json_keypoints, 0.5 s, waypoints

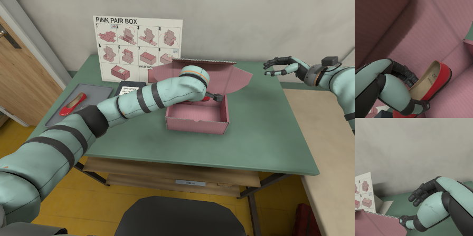R 585 -258 1077, 15 90 -40, 99 -16 0, 30, tips 13 18 104, 18 60 105, 3 61 105. L 528 -9 988, 16 1 -99, -99 -2 -16, 34, tips 12 -13 104, 18 -59 105, 4 -62 105. Base. Head 6 50. Camera 110 6 1408, 58 6 -81, 10 -100 -1
{"right": {"points": [567.2, -366.6, 1124.9, 560.2, -254.1, 1076.7, 609.4, -262.0, 1076.9], "thumb": [12.5, 18.1, 104.2], "index": [17.7, 60.4, 105.3], "middle": [3.3, 60.6, 105.3]}, "left": {"points": [509.4, -9.9, 1106.7, 501.2, -9.2, 983.9, 555.1, -8.2, 992.4], "thumb": [12.5, -13.3, 104.1], "index": [17.9, -59.2, 105.0], "middle": [3.6, -61.6, 104.7]}, "base": [0.0, 0.0, 0.000], "head": [0.099, 0.866]}

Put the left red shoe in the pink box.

{"right": {"points": [567.5, -366.0, 1125.0, 560.4, -253.5, 1076.8, 609.7, -261.4, 1076.9], "thumb": [12.6, 17.9, 104.2], "index": [17.6, 60.1, 105.3], "middle": [3.4, 60.3, 105.3]}, "left": {"points": [521.1, -55.3, 1010.2, 520.7, -55.1, 888.5, 560.0, -54.7, 894.9], "thumb": [13.6, -28.9, 101.3], "index": [17.0, -48.6, 102.3], "middle": [3.7, -57.2, 103.6]}, "base": [0.1, 0.1, 0.000]}
